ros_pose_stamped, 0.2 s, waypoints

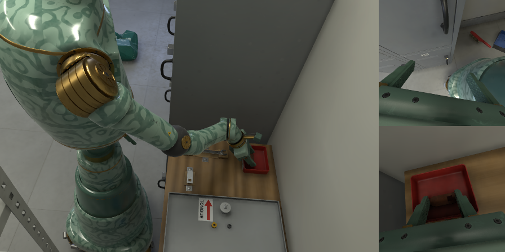R 584 -168 877, 59 -18 -79, -30 -96 0, 53. L 187 192 688, 54 -21 -81, -62 -76 -21, 110. Base. Camera 68 -761 1888, 23 60 -76, 96 -26 9
right_pose: {position: {x: 0.5844, y: -0.1678, z: 0.8767}, orientation: {x: 0.934, y: -0.141, z: 0.323, w: 0.049}}
right_gripper: {position: 0.0532}
left_pose: {position: {x: 0.1870, y: 0.1924, z: 0.6877}, orientation: {x: 0.887, y: -0.347, z: 0.305, w: 0.002}}
left_gripper: {position: 0.1100}
base: {forward: 0.0000, left: 0.0000, turn_left: 0.000}

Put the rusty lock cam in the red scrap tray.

right_pose: {position: {x: 0.5840, y: -0.1683, z: 0.8713}, orientation: {x: 0.935, y: -0.146, z: 0.319, w: 0.047}}
right_gripper: {position: 0.0432}
left_pose: {position: {x: 0.1869, y: 0.1922, z: 0.6873}, orientation: {x: 0.887, y: -0.347, z: 0.305, w: 0.003}}
base: {forward: -0.0001, left: -0.0002, turn_left: 0.000}
